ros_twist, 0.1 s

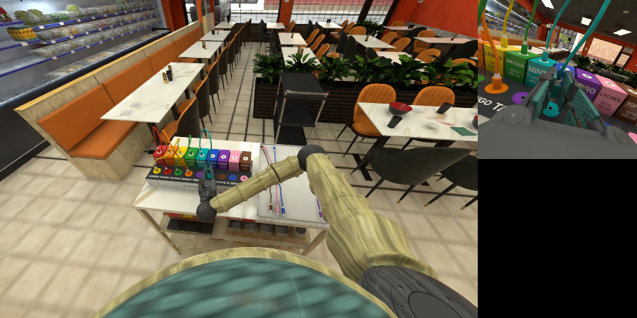R 707 28 1029, 99 -10 -1, -10 -99 -1, 14. Base. Head -11 46. Camera 130 -16 1688, 68 -14 -72, -19 -98 0

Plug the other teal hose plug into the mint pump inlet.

twist: {linear: {x: 0.006, y: 0.002, z: -0.009}, angular: {x: 0.00, y: 0.00, z: 0.00}}
gripper: {position: 0.000}
cmd_vel: {linear: {x: 0.000, y: 0.000}, angular: {z: 0.00}}
head: {pan: 0.00, tilt: 0.00}
